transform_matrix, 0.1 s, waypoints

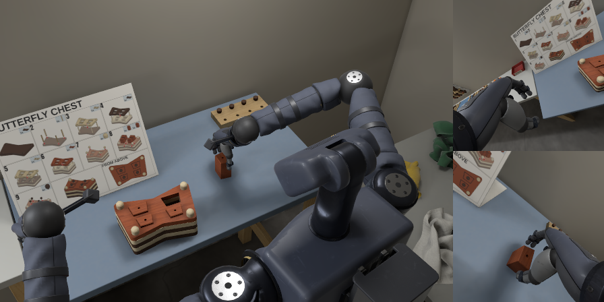R 560 -108 72, 0 0 -100, 99 -14 0, 64, tips 15 7 125, 24 86 126, 6 87 125, -10 41 66, -21 39 59. L 420 450 252, 0 0 -100, -100 -10 0, 50, tips 15 -14 124, 23 -79 126, 6 -80 125, -10 -41 66, -21 -39 59. Base. Camera -297 500 1147, 57 -42 -71, -58 -81 1
right matrix: 0.140 0.990 0.001 0.560 0.990 -0.140 0.000 -0.108 0.001 0.001 -1.000 0.072; gripper: 0.064; thumb: 0.015 0.007 0.125; index: 0.024 0.086 0.126; middle: 0.006 0.087 0.125; ring: -0.010 0.041 0.066; little: -0.021 0.039 0.059
left matrix: 0.099 -0.995 -0.001 0.420 -0.995 -0.099 0.000 0.450 0.000 0.001 -1.000 0.252; gripper: 0.050; thumb: 0.015 -0.014 0.124; index: 0.023 -0.079 0.126; middle: 0.006 -0.080 0.125; ring: -0.010 -0.041 0.066; little: -0.021 -0.039 0.059
base: 0.000 0.000 0.000

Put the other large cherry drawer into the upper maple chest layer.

right matrix: 0.135 0.991 0.004 0.560 0.991 -0.135 -0.002 -0.108 -0.002 0.004 -1.000 0.072; gripper: 0.058; thumb: 0.015 0.012 0.125; index: 0.024 0.082 0.126; middle: 0.006 0.082 0.125; ring: -0.010 0.040 0.066
left matrix: 0.097 -0.995 -0.001 0.420 -0.995 -0.097 0.000 0.449 0.000 0.001 -1.000 0.252; thumb: 0.015 -0.015 0.124; middle: 0.006 -0.080 0.126; little: -0.021 -0.040 0.059
